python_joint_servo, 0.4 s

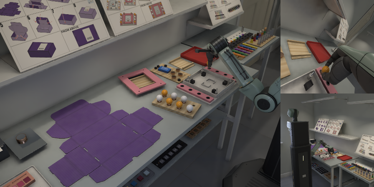R joints 87 18 112 -44 -96 41, -36 -561 881, -23 -15 -96, -81 -52 27, 11, tips 19 34 148, 21 76 150, 8 54 76, -13 52 67. Torso joints 534. Base. Camera 1216 152 1623, -57 -59 -57, -71 71 -2
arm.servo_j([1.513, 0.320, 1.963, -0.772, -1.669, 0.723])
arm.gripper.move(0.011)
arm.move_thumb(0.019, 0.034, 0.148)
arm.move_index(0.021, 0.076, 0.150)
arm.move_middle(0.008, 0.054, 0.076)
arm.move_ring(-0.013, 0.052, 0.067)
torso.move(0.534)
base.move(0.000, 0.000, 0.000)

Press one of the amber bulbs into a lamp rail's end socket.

arm.servo_j([1.552, 0.347, 1.913, -0.777, -1.651, 0.747])
arm.gripper.move(0.000)
arm.move_thumb(0.023, 0.060, 0.140)
arm.move_index(0.025, 0.051, 0.141)
arm.move_ring(-0.013, 0.052, 0.068)
